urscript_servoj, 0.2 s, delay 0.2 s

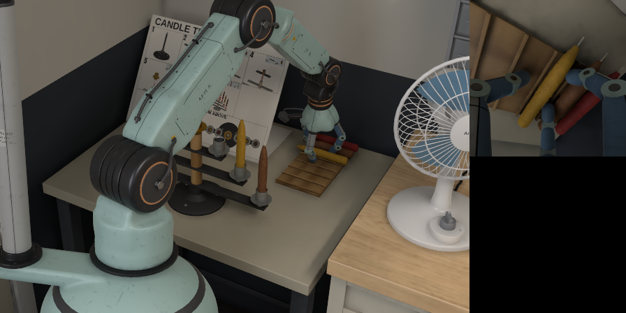R joints 31 45 80 10 39 -18, 515 -323 24, 14 -5 -99, 93 -34 15, 51, tips 0 -33 146, 29 17 147, -29 17 146. Torso joints 223. Base. Camera -1080 -330 1039, 83 12 -55, 16 -99 2
servoj([0.5452, 0.7814, 1.3875, 0.1832, 0.6838, -0.3109])
rq_move(163)
set_thumb([0.000, -0.033, 0.146])
set_index([0.029, 0.017, 0.147])
set_middle([-0.029, 0.017, 0.146])
set_torso([0.223])
set_base([0.000, 0.000, 0.0000])

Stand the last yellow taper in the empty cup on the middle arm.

servoj([0.5445, 0.7914, 1.3835, 0.1858, 0.6762, -0.3129])
rq_move(180)
set_thumb([0.000, -0.030, 0.147])
set_index([0.023, 0.014, 0.147])
set_middle([-0.024, 0.014, 0.146])
